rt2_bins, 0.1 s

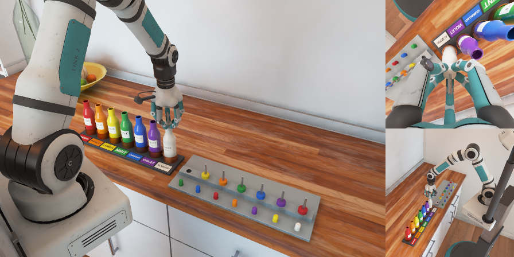R 516 209 175, 0 0 -100, 95 32 0, 20, tips 0 -19 145, 18 -6 145, 10 15 145, -10 15 144, -17 -5 145. Base. Camera -40 -514 774, 56 60 -57, 73 -69 -1

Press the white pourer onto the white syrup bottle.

0 129 128 134 128 128 128 246 128 128 128 128 128 128 128 128 128 128 128 128 128 128 128 128 128 128
